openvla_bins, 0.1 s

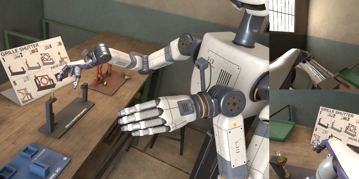R -320 -33 1120, -41 91 9, -84 -41 35, 78, tips 15 2 125, 24 94 125, 6 96 125, -10 40 66, -22 39 60. L 3 61 569, -85 28 44, 47 5 88, 96, tips 15 12 123, 21 -106 124, 4 -106 125, -13 -107 122, -28 -104 102. Camera 811, 14 -85 -51

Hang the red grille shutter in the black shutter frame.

133 118 144 135 125 133 155 128 132 128 128 125 128 128 124 128 128 128 128 128 128 128 128 128 128 128 128 128 255 128 128 128 128 128 128 128 128 128 128 128 128 128 128 128
